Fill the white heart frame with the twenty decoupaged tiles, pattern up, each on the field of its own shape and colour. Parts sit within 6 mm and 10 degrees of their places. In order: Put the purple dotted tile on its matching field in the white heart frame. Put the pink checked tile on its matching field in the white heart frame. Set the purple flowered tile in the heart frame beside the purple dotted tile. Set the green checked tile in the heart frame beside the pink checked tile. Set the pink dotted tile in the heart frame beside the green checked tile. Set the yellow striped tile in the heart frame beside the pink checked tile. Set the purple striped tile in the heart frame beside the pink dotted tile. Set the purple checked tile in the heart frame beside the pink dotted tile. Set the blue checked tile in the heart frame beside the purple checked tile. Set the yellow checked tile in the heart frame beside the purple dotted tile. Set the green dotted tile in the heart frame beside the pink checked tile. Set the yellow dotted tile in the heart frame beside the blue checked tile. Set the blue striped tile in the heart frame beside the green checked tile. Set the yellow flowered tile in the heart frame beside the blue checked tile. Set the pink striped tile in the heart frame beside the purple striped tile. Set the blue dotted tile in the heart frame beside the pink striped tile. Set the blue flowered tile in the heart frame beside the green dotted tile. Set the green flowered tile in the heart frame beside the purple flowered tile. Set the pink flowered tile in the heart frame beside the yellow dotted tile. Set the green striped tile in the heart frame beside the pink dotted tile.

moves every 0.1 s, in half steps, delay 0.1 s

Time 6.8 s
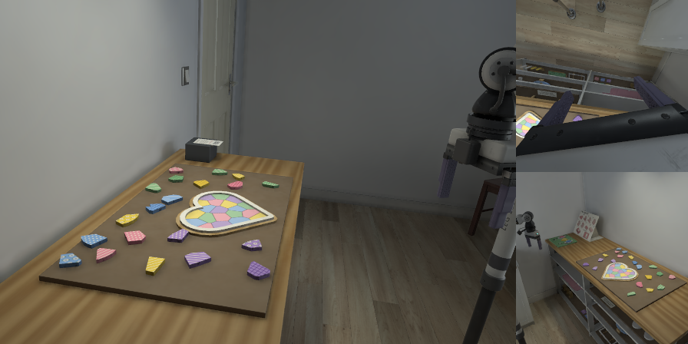C519 R595563398500600500525500403110e669526352

hold
B503499497
B511496491
B522492482
B533487472
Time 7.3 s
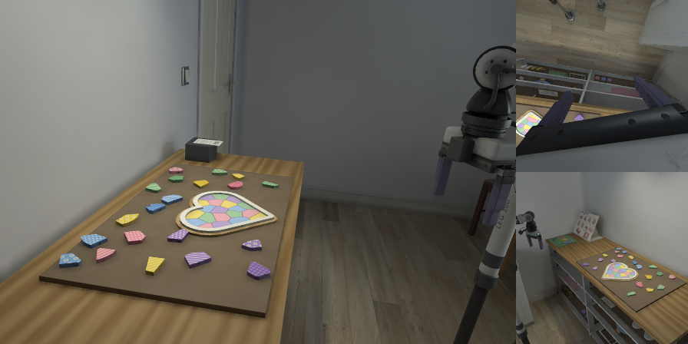C519 R592562400500600501523501403110e667526352

B543483464
B551480458
B557477453
B560475449
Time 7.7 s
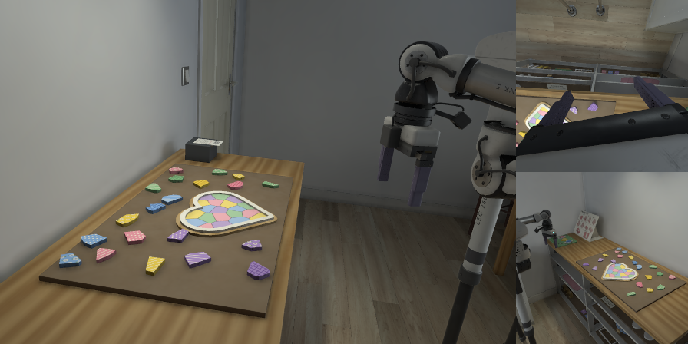C519 R566563418500600501512501401110e639526361

B561474448
B561475448
B559476450
B554478454
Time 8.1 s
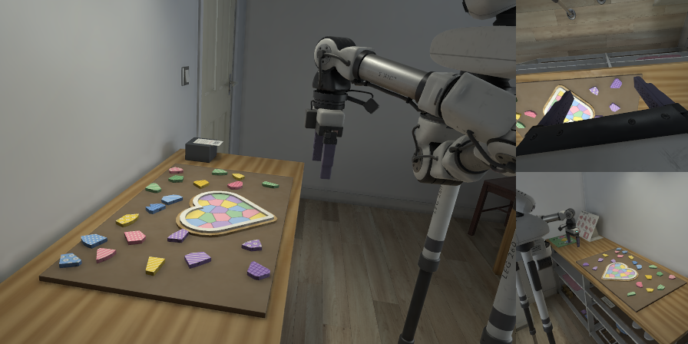C519 R535563446500600500497500400110e599525378

B548481460
B540484467
B530488474
B519492483
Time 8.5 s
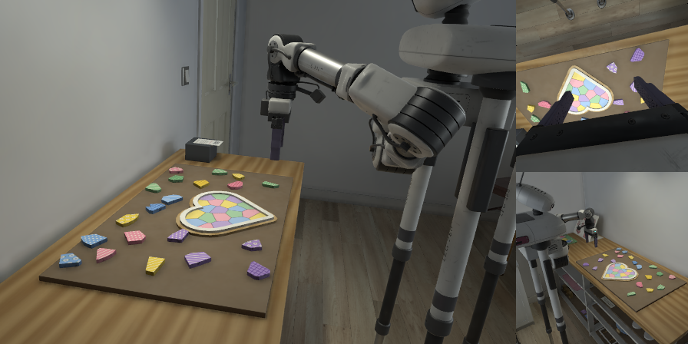C519 R515563470501600500485500401110e568525397

B508497493
hold
hold
hold
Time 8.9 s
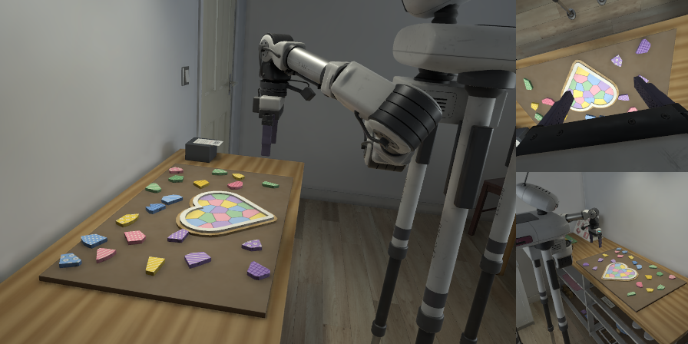C519 R512563474500600500483500401110e561525402

hold
hold
hold
R493508517500494500460
R484516539500488500460
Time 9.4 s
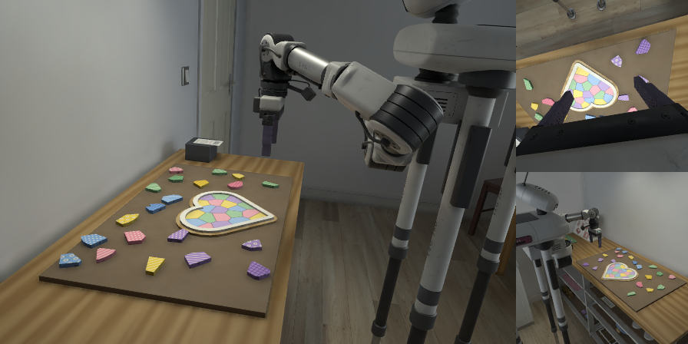C519 R512563474500600500483500401110e562526402

R474526563500480500460
R464534580500474500500e416492541
R455540596501470502500e385520553
R449544608501466502460e382520565
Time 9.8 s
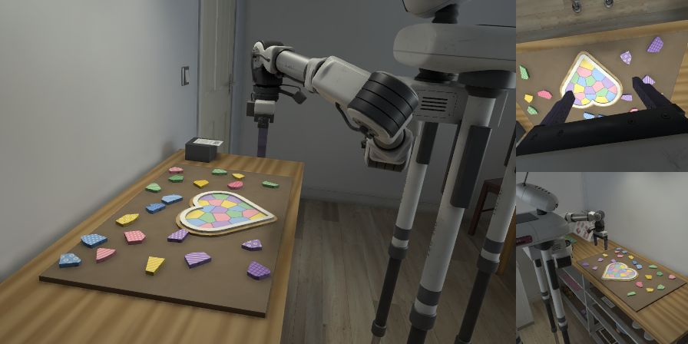C519 R507568486501600500497500400098e550522408

R448546609501464502467e385524577
R445546608501464502500e396520585
R441548606501464502500e410510591
R436548603500464503500
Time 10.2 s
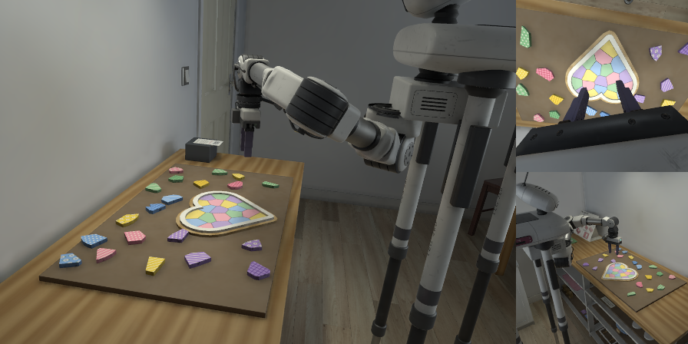C519 R496577509501600500522500403050e526527424

R428546596501466502500
R418546581501466502500
R406546540501464502500
R402548497501464502500
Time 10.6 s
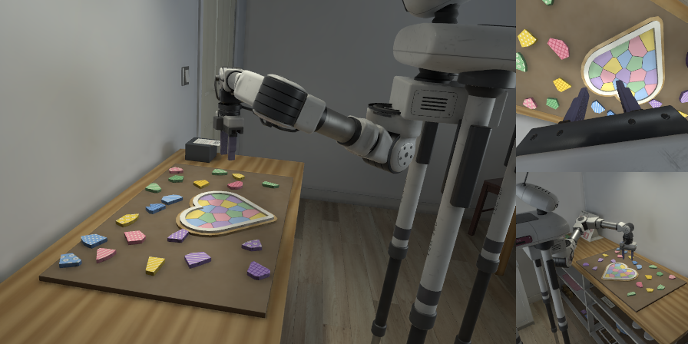C519 R479588530501600500549499413050e509530447

R415546443501464502500
R437546405501464502500
R456546384501464502500
R470546379500464503500
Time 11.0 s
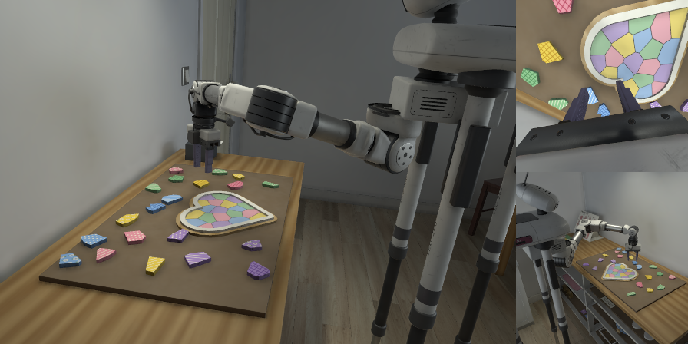C519 R464597520501600500568500427050e509534443

R478546380498464501500
R481546378500464500500
R487546379500464500500
R490544379500466500500
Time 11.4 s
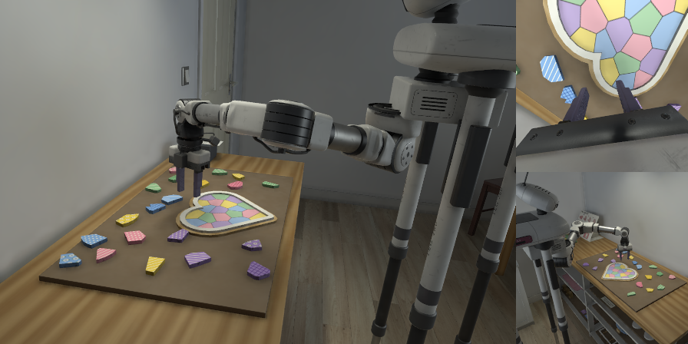C519 R458607495500600500585500447050e518538428

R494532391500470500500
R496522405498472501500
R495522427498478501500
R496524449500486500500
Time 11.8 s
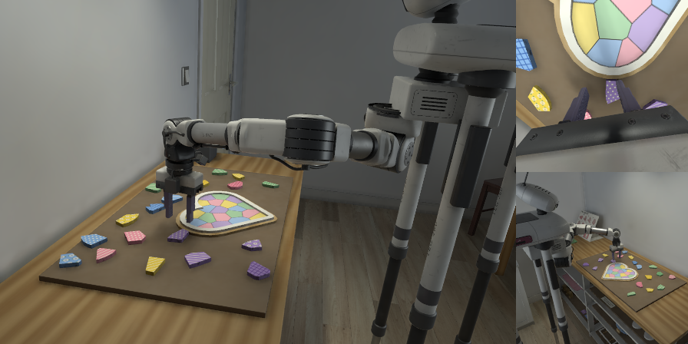C519 R457614472500600500595500469050e527541417

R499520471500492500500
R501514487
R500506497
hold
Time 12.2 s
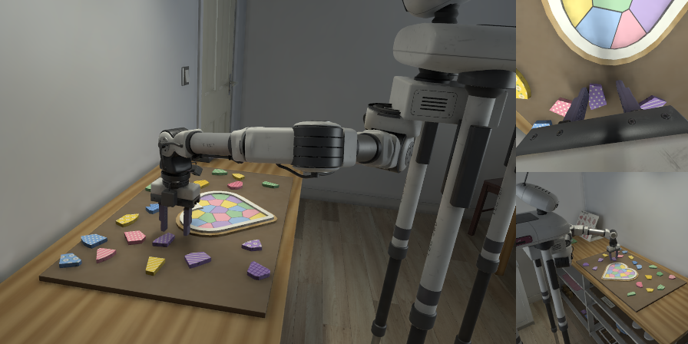C519 R456619465500600500597500476050e529543414

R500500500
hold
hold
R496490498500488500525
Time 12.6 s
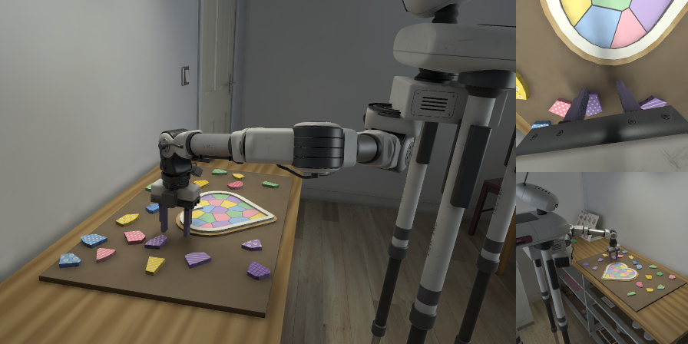C519 R456619465500600500597501476050e529543414

R489480495500474500500
R484480492500458500500
R480484490500444500500
R478490486500434500500
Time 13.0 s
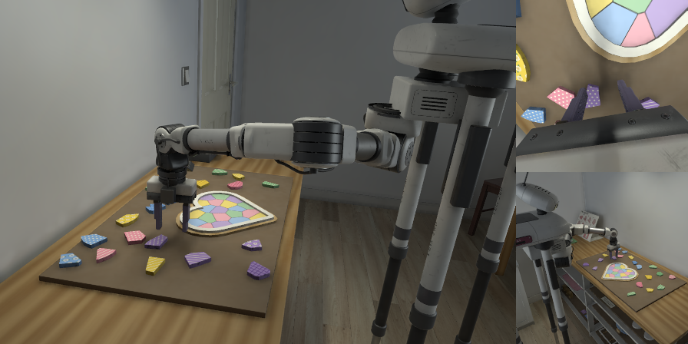C519 R454615463500600500600500498062e529542415

R474496484500428500500
R473500483501426502500
R474504484500426503500
R478508486498432501500
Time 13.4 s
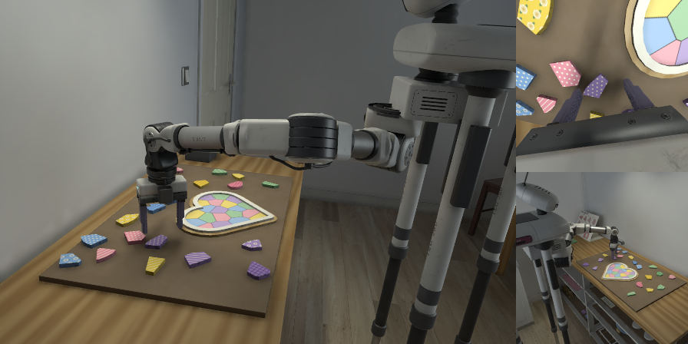C519 R448615460500600500587500549075e526540417

R479512488500440500500
R483514490500454500500
R488516494500468500500
R493512497500482503500
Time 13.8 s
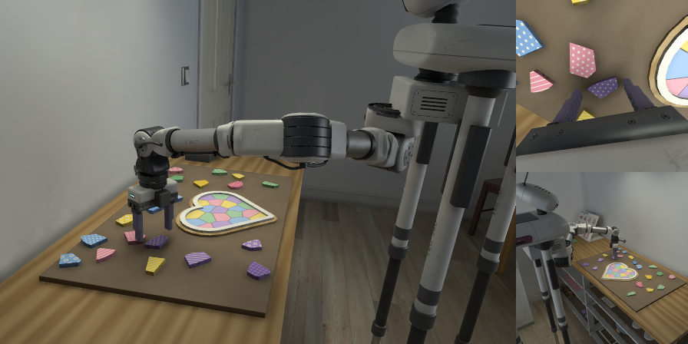C519 R444617458501600500561500579075e524541420

R496508498500492503500
R499504498500498500500
hold
hold
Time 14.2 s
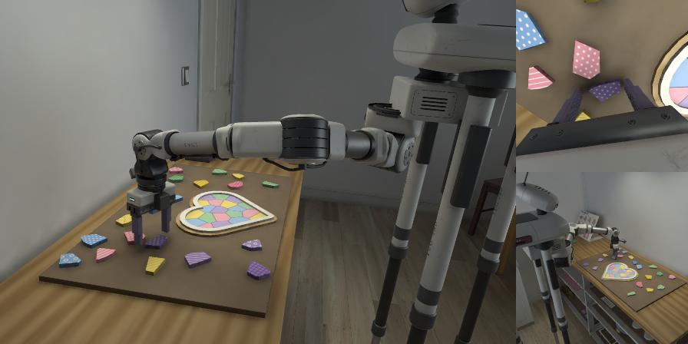C519 R443619457500600500556500583075e523542420

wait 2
R506490501500484500494e506482501
R510482500500466500500
R514484500500450500500
R517494500500442500500
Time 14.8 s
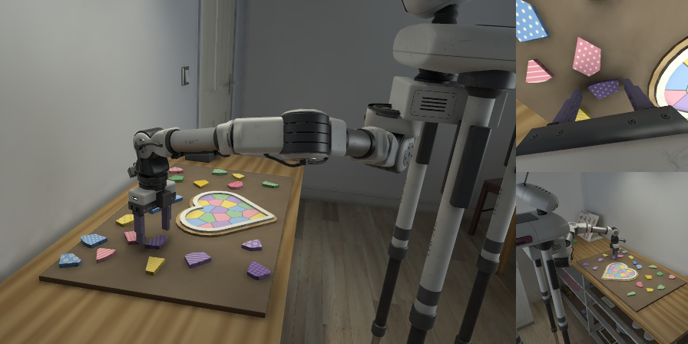C519 R445617458500600500546500589075e524539420

R516502501500446500500
R511506502500460500500
R508506501500476500500
R503504500500488500500
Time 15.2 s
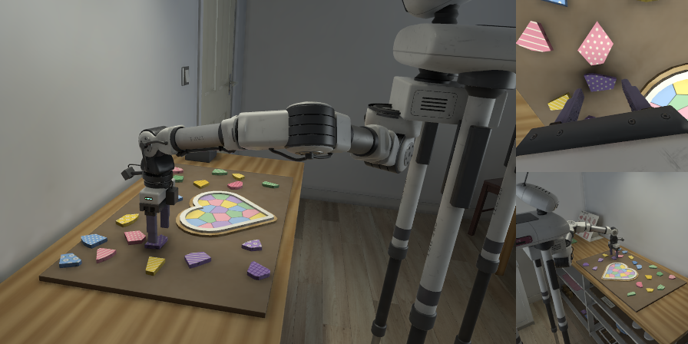C519 R448617458501600500511500599069e526536419

hold
hold
hold
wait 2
R500508500
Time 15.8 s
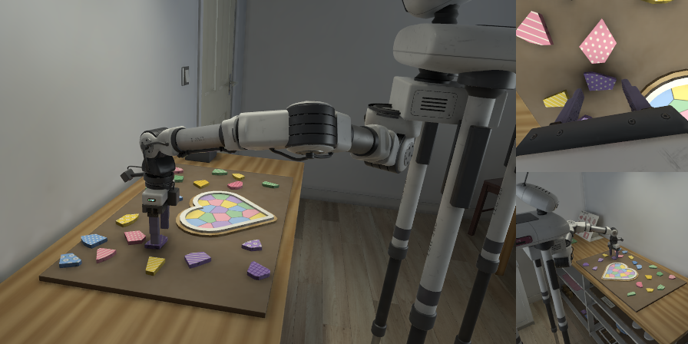C519 R448617458501600500505500600069e526536419

R500514500
R500516503
R500514503
R500514500
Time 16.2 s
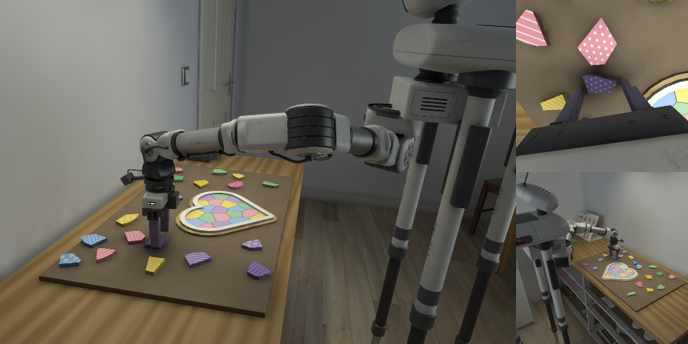C519 R448620458501600500505500600069e525538419

R500514500500500500481
R500510500
hold
hold
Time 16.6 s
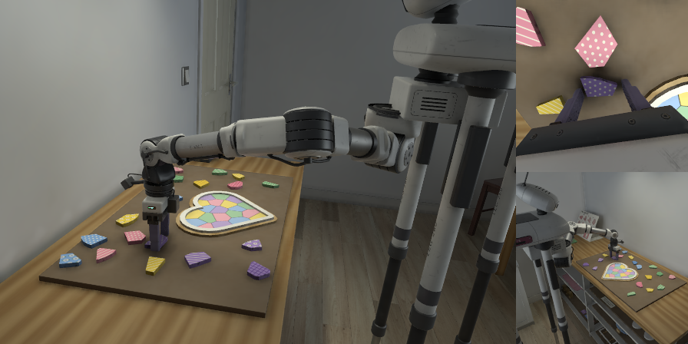C519 R448622458501600500505500600068e525539419

R500500500
hold
hold
R500486500
R501472502500502500500
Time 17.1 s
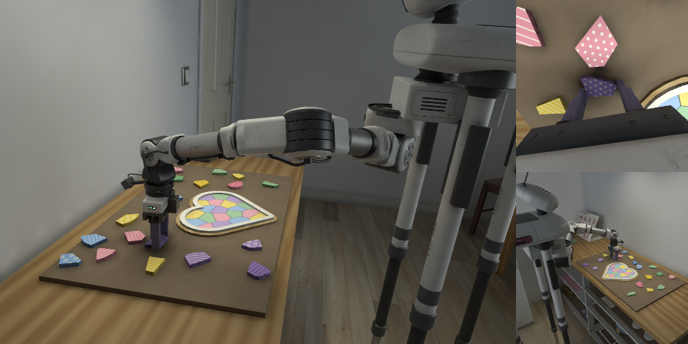C519 R448622458501600500505500600055e525539419

R509462516500512500500
R522462534500526500500
R534468557500544500500
R544478575500558500500
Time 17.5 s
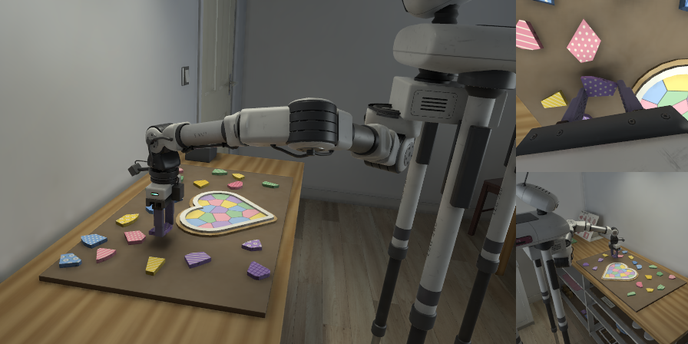C519 R451614463500600500519500598055e526535419

R554488592500568500500
R559496600500576500500
R560500605502580499500
R560502605502580499500
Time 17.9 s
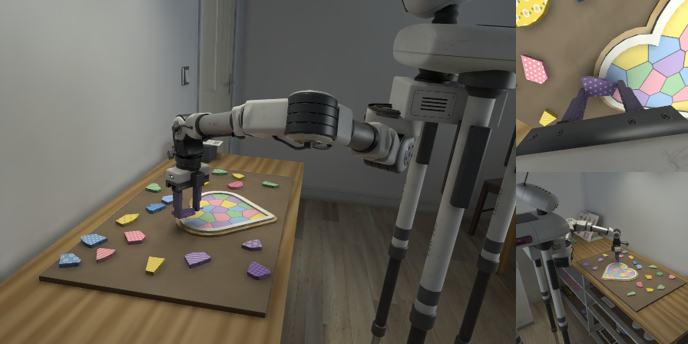C519 R463612482499600500565501576055e526532421

R562502603502580499500
R562502603500580500500
R562504603499580498500
R561506602499578498500
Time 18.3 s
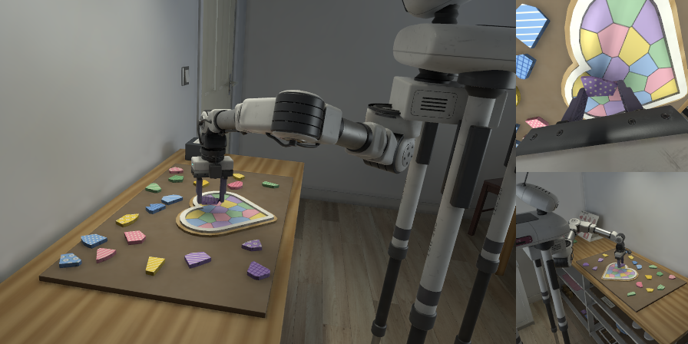C519 R476613504499600500597501526055e521533427

R555510594502570499500
R548514581502562499500
R537516562500548500500
R526516543500532500500
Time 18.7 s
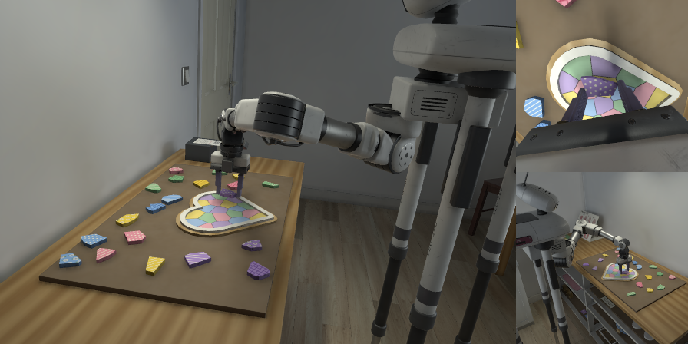C519 R487615523500600501597500476055e512535437

R515514524500518500500
R507510513500510500500
hold
hold
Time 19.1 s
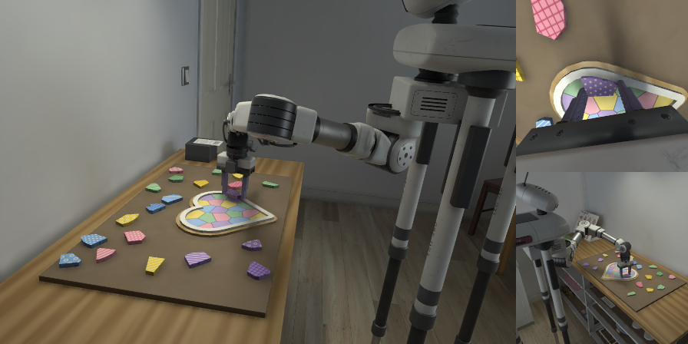C519 R490618527500600501593501464055e509537442

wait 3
R500500497
R501502494
R500502493
R500500493
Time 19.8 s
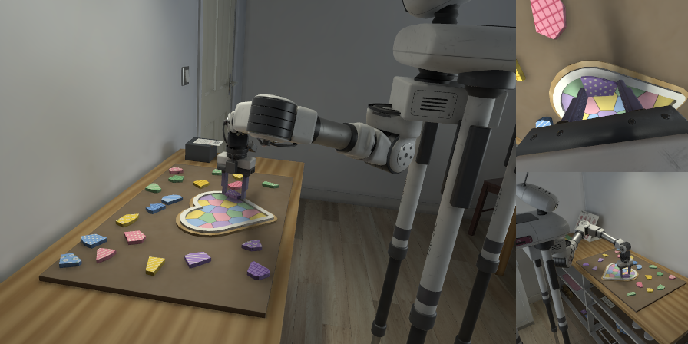C519 R490618527500600501593501464055e509537441

R501500494
R503500493
R501504494
R499506496
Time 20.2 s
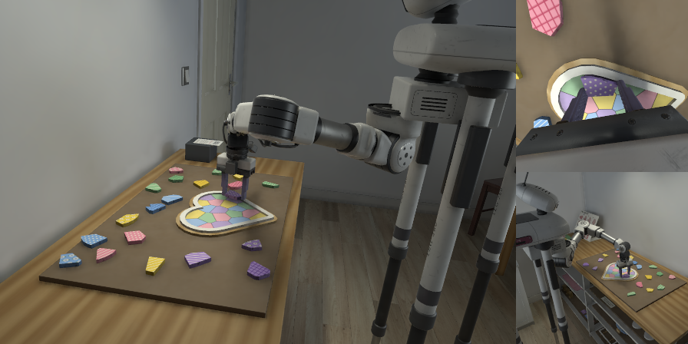C519 R491618526500600501593501464055e510537440

R500508500500500500510
R501506502500500500508
hold
R501500502
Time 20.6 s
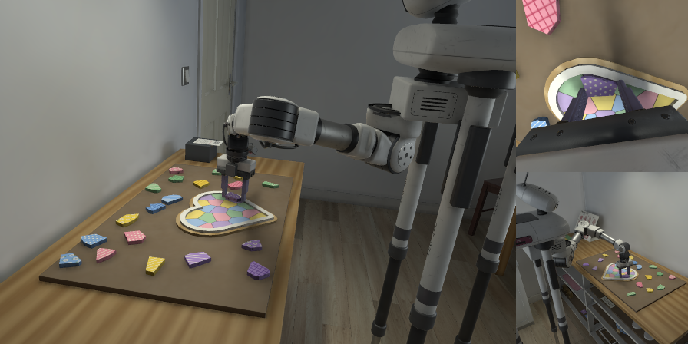C519 R491619525500600501593501464055e510538440

hold
hold
hold
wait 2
R502490499
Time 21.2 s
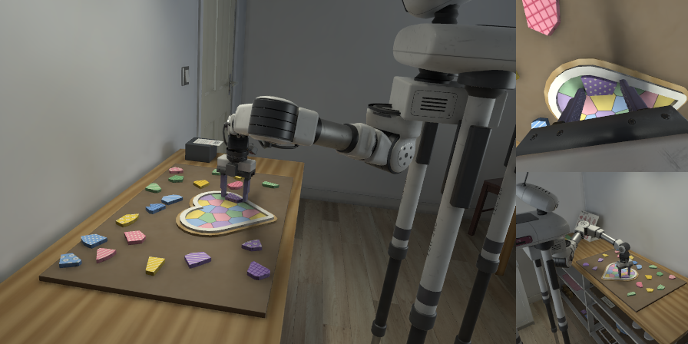C519 R491619525500600501593501464063e510538440

R501478502500500500492
R501472522500506500500
R498470546500514500500
R499474574499522498500
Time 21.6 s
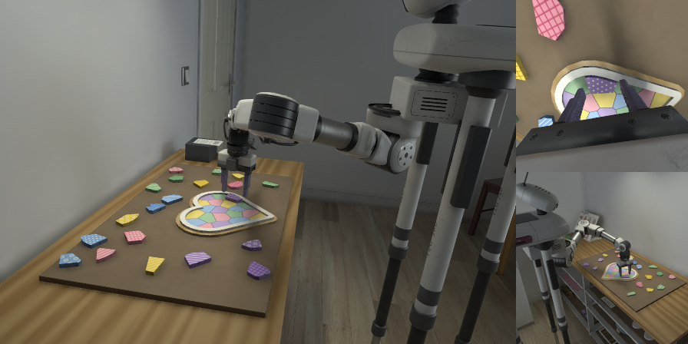C519 R491614530500600501592501460063e509536443

R500482596500528500500
R502500606500532500500
R502516602502532499500
R501526580502526499500
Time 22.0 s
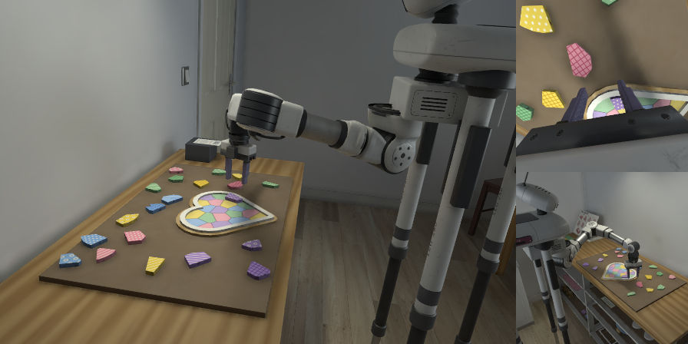C519 R491612548500600500582500443055e503537457

R501526556500518500500
R499522533
R499514516501504502500
R501508504
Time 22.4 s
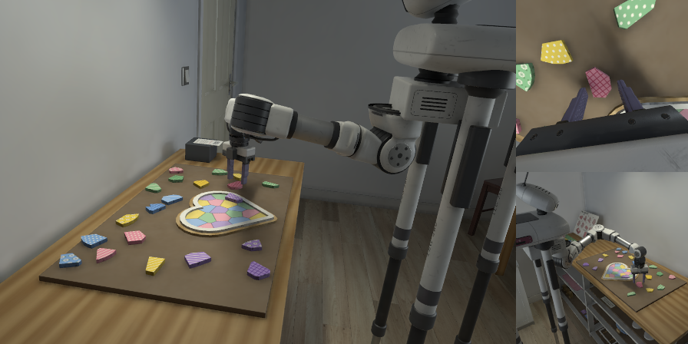C519 R491617559501600500575500434055e499542470

hold
R500500500500500500500
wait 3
R498508501
R498514501
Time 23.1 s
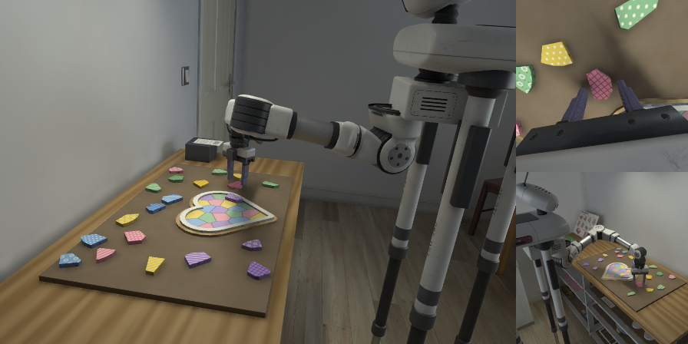C519 R491618559501600501575500434055e499542471

R498516501
R497512500500500500479
R500508500
R500504500
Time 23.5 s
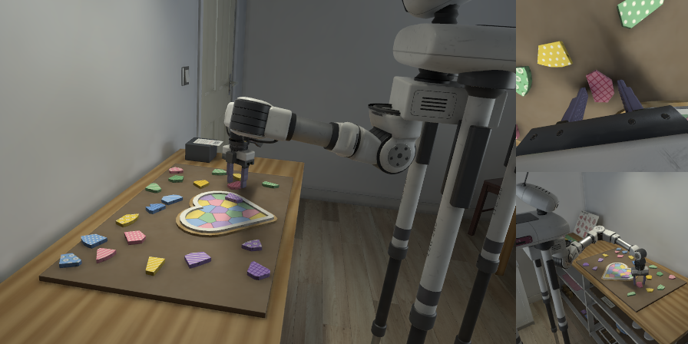C519 R491621559501600501575500434055e499544471

hold
hold
hold
R500488500500500500494
R500474497500498500500
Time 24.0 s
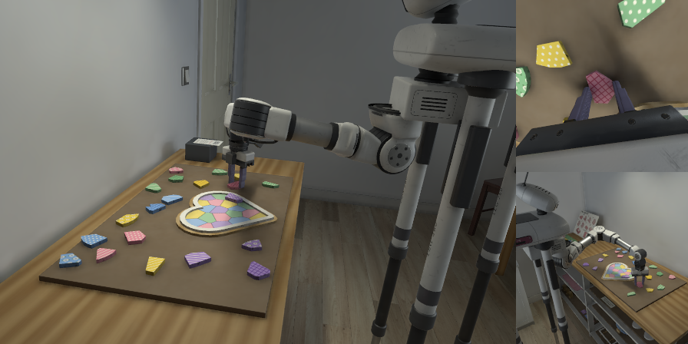C519 R491621559501600501575500434039e499544471

R503462490500486500500
R504460482500470500500
R508466470500450500500
R508474460500434500500
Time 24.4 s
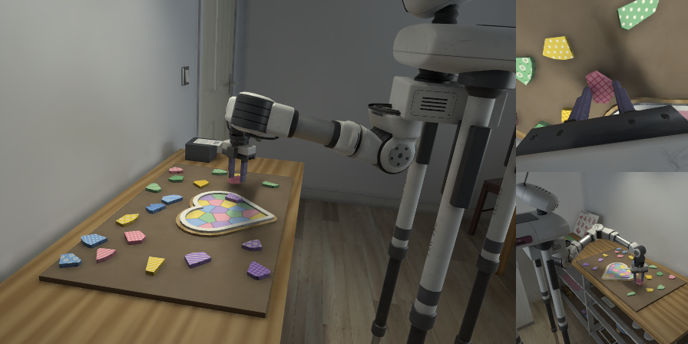C519 R491615557500600501581500442039e500540469

R512484452502420499500
R512492447502410499500
R512498445500406497500
R513500446499406498500e518490450
